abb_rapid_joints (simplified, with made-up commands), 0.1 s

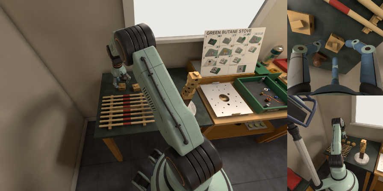R joints 23 42 76 5 52 -66, 531 -240 56, 1 0 -100, 77 64 0, 62, tips 0 -39 146, 33 20 146, -34 20 146. Torso joints 220. Base. Head -52 51. Camera 22 150 682, 39 -49 -78, -79 -62 0
MoveAbsJ [23.4,42.2,76.0,5.0,52.4,-65.9], v10, fine, tool0;
g_MoveTo 61.6;
Set_thumb [0.0,-38.8,146.3];
Set_index [33.3,19.6,146.4];
Set_middle [-33.7,19.7,146.4];
Set_torso [219.6];
Set_base [0.0,0.0,0.0];
Set_head [-51.9,51.1];

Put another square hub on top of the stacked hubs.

MoveAbsJ [23.4,43.3,76.2,5.1,51.1,-66.0], v80, fine, tool0;
g_MoveTo 61.9;
Set_index [33.4,19.8,146.4];
Set_middle [-33.7,19.9,146.3];
Set_base [-0.1,0.0,0.0];
